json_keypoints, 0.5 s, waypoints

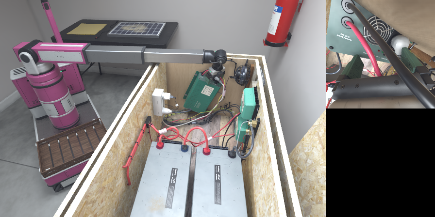R 664 978 374, -22 5 -97, 8 100 3, 94. Camera 1542 114 1138, -68 36 -64, 50 86 -5
{"arm": {"points": [690.8, 972.4, 490.5, 659.9, 921.0, 372.0, 669.0, 1034.6, 375.2]}}

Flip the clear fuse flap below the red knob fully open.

{"arm": {"points": [686.3, 969.8, 484.5, 655.7, 917.2, 366.6, 663.5, 1030.0, 368.5]}}
